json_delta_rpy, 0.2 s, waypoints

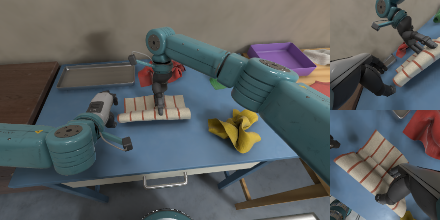R 481 -22 830, -85 1 -53, 53 0 -85, 47, tips 15 19 124, 21 81 125, 4 81 125. L 467 125 864, 37 -1 -93, -93 0 -37, 52, tips 15 -14 124, 21 -80 125, 4 -80 125. Base. Head -6 54. Camera 178 -7 1262, 58 -6 -81, -10 -99 0

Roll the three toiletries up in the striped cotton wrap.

{"right": {"position": {"x": -0.5, "y": -0.6, "z": 0.2}, "rotation": {"roll": 0.0, "pitch": -0.7, "yaw": 0.0}, "grip": 0.35, "thumb": {"thumb_x": 0.6, "thumb_y": 10.8, "thumb_z": -1.7}, "index": {"index_x": -0.2, "index_y": -6.4, "index_z": -0.5}, "middle": {"middle_x": 0.1, "middle_y": -2.9, "middle_z": -0.9}}, "left": {"position": {"x": -0.8, "y": -3.4, "z": 0.5}, "rotation": {"roll": 0.0, "pitch": -0.3, "yaw": 0.0}, "grip": 0.55, "thumb": {"thumb_x": 0.0, "thumb_y": 1.5, "thumb_z": 0.0}, "index": {"index_x": 0.0, "index_y": -1.6, "index_z": 0.0}, "middle": {"middle_x": 0.0, "middle_y": -1.5, "middle_z": 0.0}}, "base": {"forward": 0.1, "left": 0.1, "turn_left": 0.0}, "head": {"pan": 0.3, "tilt": 0.0}}
